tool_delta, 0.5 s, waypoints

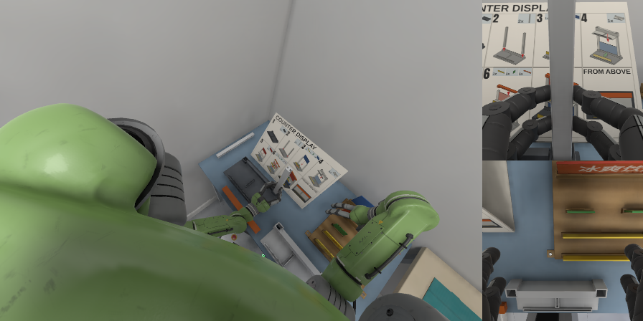R 402 644 89, 0 100 2, 63 1 -78, 126, tips 18 -74 147, 18 74 147, -18 74 147, -18 -74 147. L 180 752 271, 78 -2 63, 63 3 -78, 13, tips 19 14 145, 18 -16 146, -18 -15 145, -18 15 145. Base. Camera 844, 0 87 49, 100 0 0

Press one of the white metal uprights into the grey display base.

R501500501500500500500 L489500499500498500487t500461472i500554453m500553453r500448455 B500500500
